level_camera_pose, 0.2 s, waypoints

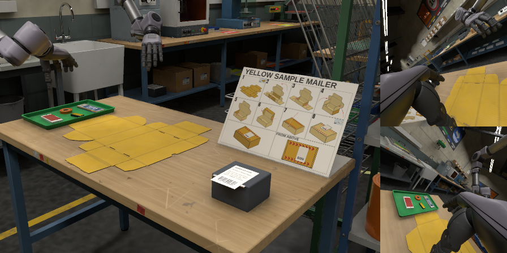R -454 289 1313, 4 95 31, 11 -31 94, 96, tips 15 -12 123, 26 105 124, 5 106 125, -16 106 122, -40 102 103. L -165 289 1519, 2 95 -31, -5 31 95, 96, tips 15 12 123, 26 -105 124, 5 -106 125, -16 -106 122, -40 -102 103. Base. Camera 1342, 0 33 94, 100 0 0
R386572578504595531511469594096t500500500i500500500m500500500r500500500l500500500 L459572630502595469495531595096t500500500i500500500m500500500r500500500l500500500 B500500500

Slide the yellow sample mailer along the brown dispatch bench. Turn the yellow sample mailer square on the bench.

B512502500
